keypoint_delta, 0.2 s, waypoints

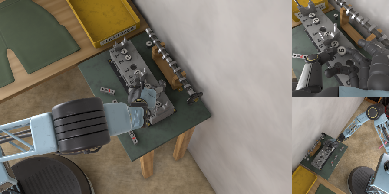R -13 1316 607, 13 67 73, 99 -1 -17, 24, tips 0 -21 176, 30 60 178, 0 26 180, -30 -25 119. Base. Camera 2252, -1 92 39, 100 1 0

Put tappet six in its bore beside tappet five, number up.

R499502500515500498487501502t500512495i500501500m500482495r500500500 B500500500
